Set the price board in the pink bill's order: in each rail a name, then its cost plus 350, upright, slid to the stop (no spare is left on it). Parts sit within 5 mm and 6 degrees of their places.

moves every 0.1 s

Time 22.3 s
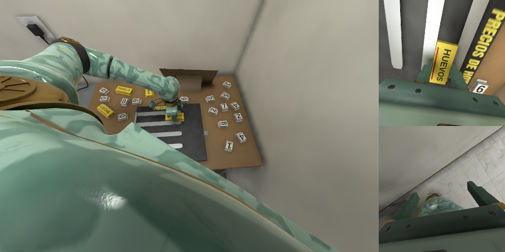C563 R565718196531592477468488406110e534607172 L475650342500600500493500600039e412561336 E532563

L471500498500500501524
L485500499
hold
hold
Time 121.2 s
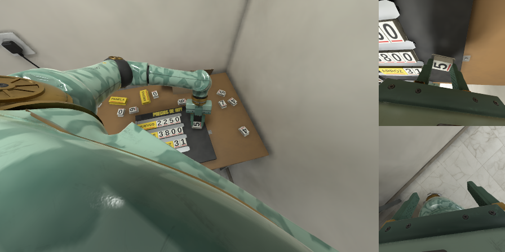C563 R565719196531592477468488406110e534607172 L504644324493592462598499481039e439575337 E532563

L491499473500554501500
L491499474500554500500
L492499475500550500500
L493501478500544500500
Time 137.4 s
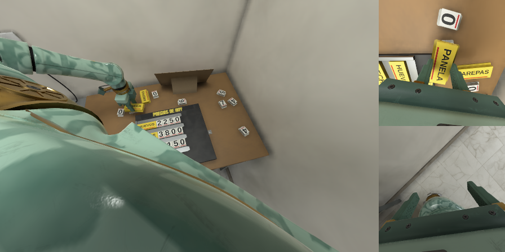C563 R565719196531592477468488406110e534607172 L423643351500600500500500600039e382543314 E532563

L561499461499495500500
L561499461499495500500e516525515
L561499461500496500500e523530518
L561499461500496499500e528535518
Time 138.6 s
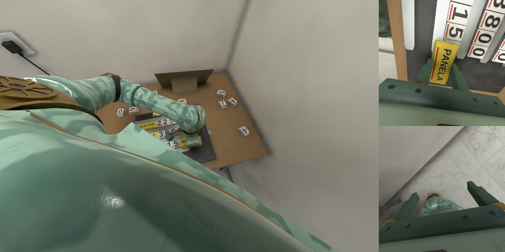C563 R565719196531592477468488406110e534607172 L499643302500600500481500598039e433585329 E532563

L538506474
L528512481500498500500
L515510490
hold
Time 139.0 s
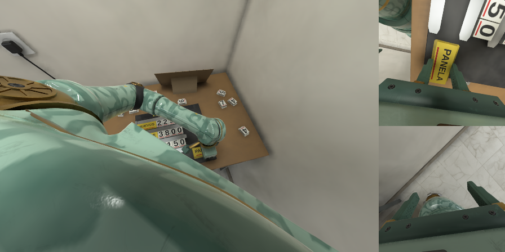C563 R565719196531592477468488406110e534607172 L511647294500600500477500597039e448591326 E532563

hold
hold
hold
hold
hold
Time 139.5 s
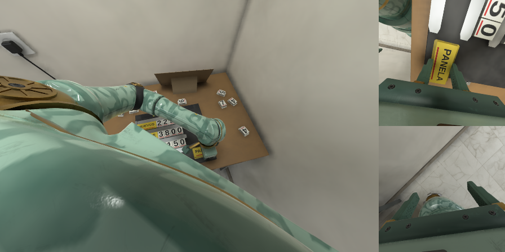C563 R565719196531592477468488406110e534607172 L511647294500600500477500597039e447591325 E532563

L499500499
hold
L499499500
hold
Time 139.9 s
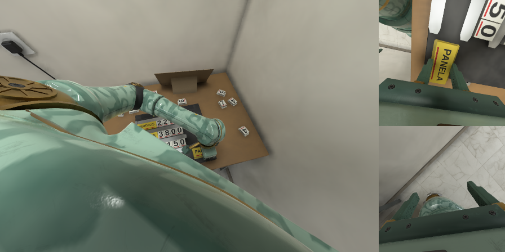C563 R565719196531592477468488406110e534607172 L511647294500600500477500597039e447591325 E532563

hold
L500507501
L499513502
L498512501
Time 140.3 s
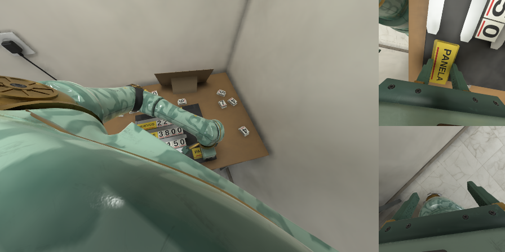C563 R565719196531592477468488406110e534607172 L511650294500600500477500597039e447592325 E532563

L496506500
L491502497
L484500495
L471500493500499500500
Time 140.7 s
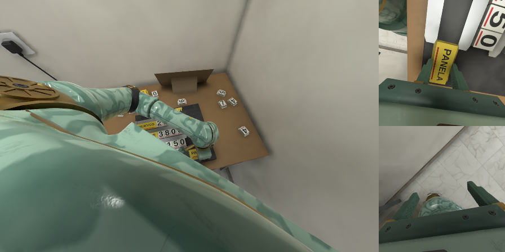C563 R565719196531592477468488406110e534607172 L506651293500600500477500597039e443592324 E532563

L460500491
L451500489
L450500489
L460499491
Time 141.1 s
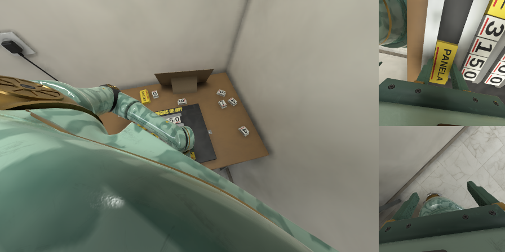C563 R565719196531592477468488406110e534607172 L486651288500600500477500597039e426590323 E532563

L472499494500500500524
L486499497
L495499499
hold
L500499500
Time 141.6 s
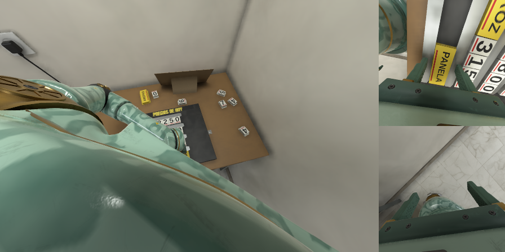C563 R565719196531592477468488406110e534607172 L481651287501600500477500597063e419588322 E532563

L500490500
L502483501
L514487506500499500500
L528495511500497500500
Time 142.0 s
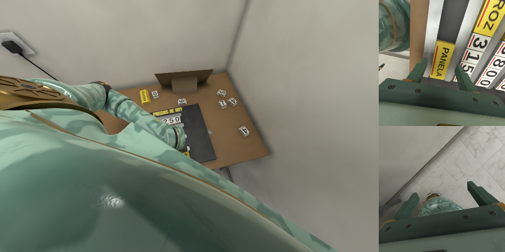C563 R565719196531592477468488406110e534607172 L482647287501600500477500597063e421587324 E532563

L543499517500496499500
L552500521501495499500
L557500523501494498500
L560499524501494498500
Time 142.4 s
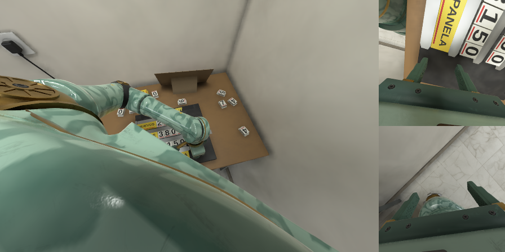C563 R565719196531592477468488406110e534607172 L500646295502600501470500596063e438589326 E532563

L561499524501494498500
L562499524501494497500
L562499525501494497500
L562499525501494497500
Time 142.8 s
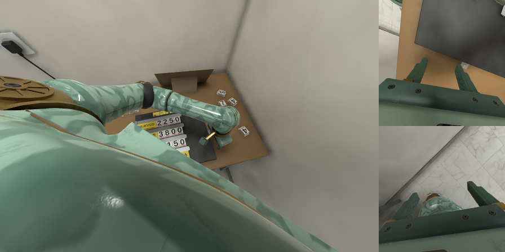C563 R565719196531592477468488406110e534607172 L530646307504600502461500592063e459589325 E532563

L562499525502494497500
L560499525502494497500
L556499523502494497500
L550500520502495497500
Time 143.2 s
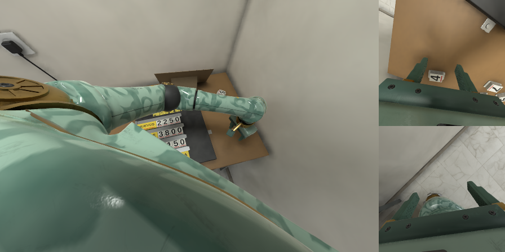C563 R565719196531592477468488406110e534607172 L555646317507600503453500588063e480585320 E532563

L539504516501496498500
L528508512501497498500
L515507507
hold
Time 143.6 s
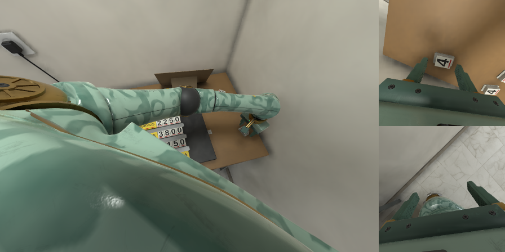C563 R565719196531592477468488406110e534607172 L567649322508600504449501586063e493581312 E532563

hold
hold
L499509503501500500500
L499517505
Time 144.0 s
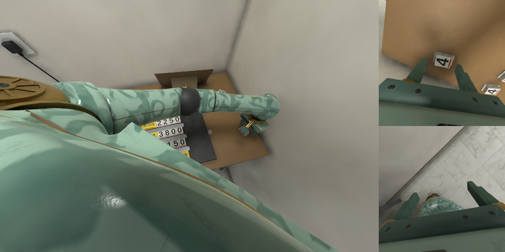C563 R565719196531592477468488406110e534607172 L567650323509600505449500586063e493581312 E532563

L499515503
L499508501500500500460
L500503500500500500460
L500501500500500499460
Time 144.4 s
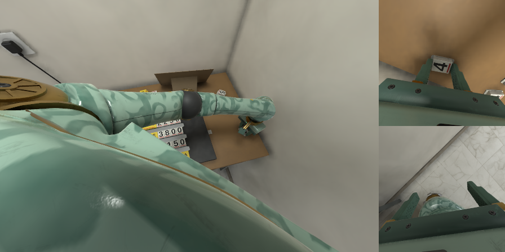C563 R565719196531592477468488406110e534607172 L567655324508600505449500586039e494582310 E532563

L500500500500500499490
L499498500500500500490
L500487500500500500490
L499476499500501500500
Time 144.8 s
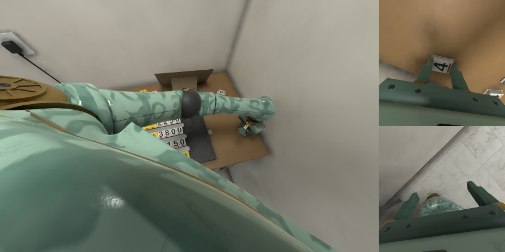C563 R565719196531592477468488406110e534607172 L567654323509599505449500586039e493582311 E532563

L492473496500512500500
L484478492500524500500
L475488489500536501500
L470496486500545501500
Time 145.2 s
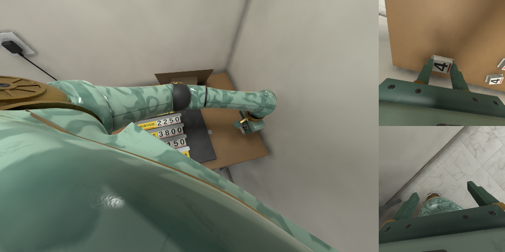C563 R565719196531592477468488406110e534607172 L561643321511599503478500598039e484582319 E532563

L466500484500551501500
L465501483500554501500
L464501482499555501500
L464501482499555501500
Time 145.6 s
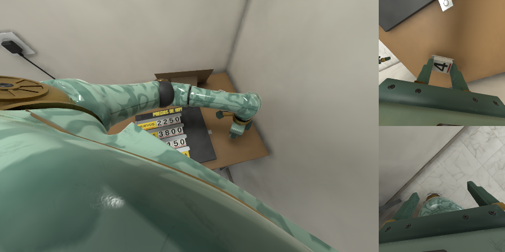C563 R565719196531592477468488406110e534607172 L547643314510599495551499586039e471585324 E532563

L463501483500555501500
L464501483500555501500
L464500483500555501500
L464500482500555501500
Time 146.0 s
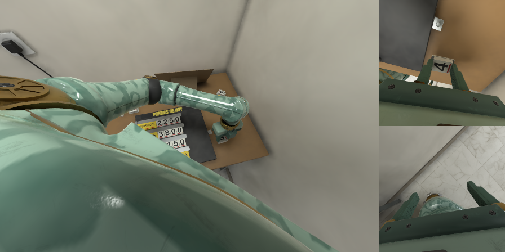C563 R565719196531592477468488406110e534607172 L532643307503600491597499523039e461585328 E532563

L464501483500555501500
L464501483499555501500
L463501483499555501500e482502501
L464500483500555500500e482503499
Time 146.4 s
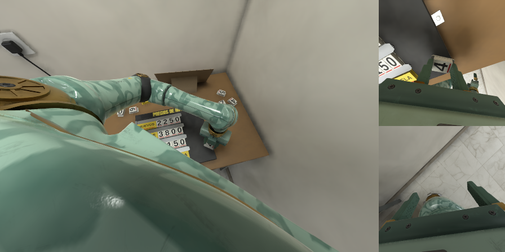C563 R565719196531592477468488406110e534607172 L517643299495599491585500447039e453585330 E532563

L467500484500551500500
L471502485500545501500
L477508488500535501500
L484513492500525500500
